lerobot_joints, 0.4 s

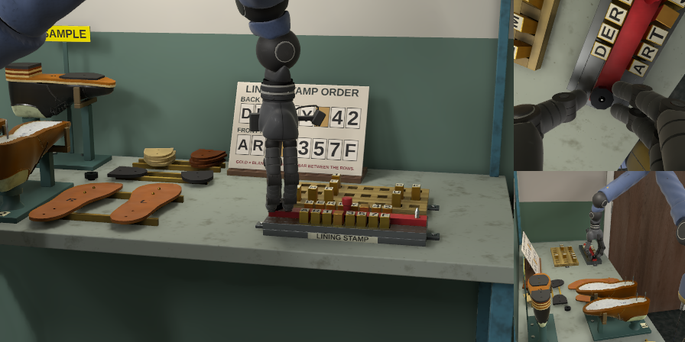R joints 16 125 -39 123 -55 17 -80, 393 -709 859, 0 0 -100, -98 -20 0, 30, tips 0 -27 177, 15 25 178, -15 26 178. Torso joints 532. Base. Camera -1084 -784 1294, 96 7 -25, 7 -100 -1
{"j1.pos": 15.5, "j2.pos": 125.2, "j3.pos": -39.2, "j4.pos": 123.5, "j5.pos": -54.7, "j6.pos": 17.5, "j7.pos": -79.5, "grip.pos": 19, "thumb_x.pos": 0.0, "thumb_y.pos": -26.8, "thumb_z.pos": 176.7, "index_x.pos": 15.2, "index_y.pos": 25.1, "index_z.pos": 178.3, "middle_x.pos": -15.2, "middle_y.pos": 25.6, "middle_z.pos": 177.8, "t1.pos": 532.5, "forward.pos": 0.0, "left.pos": 0.0, "turn_left.pos": 0.0}

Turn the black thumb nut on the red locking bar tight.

{"j1.pos": 16.3, "j2.pos": 124.4, "j3.pos": -39.1, "j4.pos": 123.2, "j5.pos": -55.9, "j6.pos": 17.3, "j7.pos": -68.3, "grip.pos": 5, "thumb_x.pos": 0.0, "thumb_y.pos": -18.6, "thumb_z.pos": 176.7, "index_x.pos": 15.2, "index_y.pos": 21.5, "index_z.pos": 178.4, "middle_x.pos": -15.2, "middle_y.pos": 19.3, "middle_z.pos": 177.8, "t1.pos": 532.6, "forward.pos": 0.0, "left.pos": 0.0, "turn_left.pos": 0.0}
